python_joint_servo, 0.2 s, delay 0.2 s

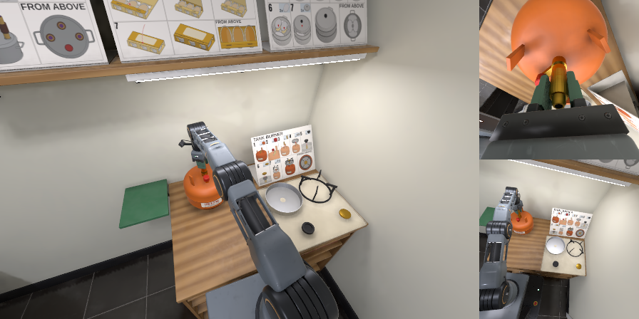R joints -10 67 32 0 80 -51, 690 116 249, 0 1 -100, 88 -47 0, 28. Torso joints 586. Base. Camera 20 141 842, 72 -23 -66, -31 -95 0
arm.servo_j([-0.179, 1.176, 0.563, 0.007, 1.402, -0.899])
arm.gripper.move(0.028)
torso.move(0.586)
base.move(0.000, 0.000, 0.000)

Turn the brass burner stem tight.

arm.servo_j([-0.179, 1.180, 0.564, 0.007, 1.396, -0.863])
arm.gripper.move(0.016)
